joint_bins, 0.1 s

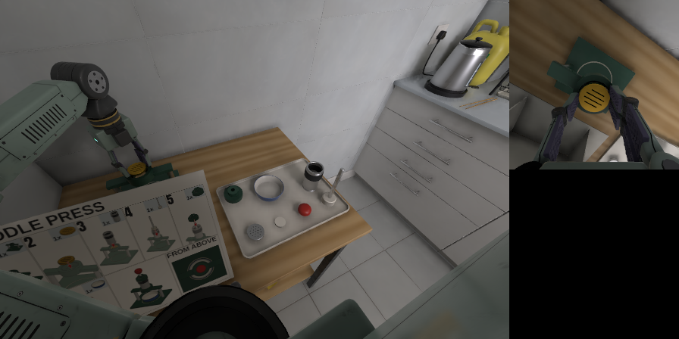R joints -57 103 83 91 77 97 -65, 755 97 157, 0 0 -100, 49 -87 0, 51. Torso joints 607. Base. Head -26 47. Camera 228 -35 576, 61 -31 -73, -45 -90 0

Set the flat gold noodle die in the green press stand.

128 128 129 128 128 127 128 87 128 128 128 128 128 128
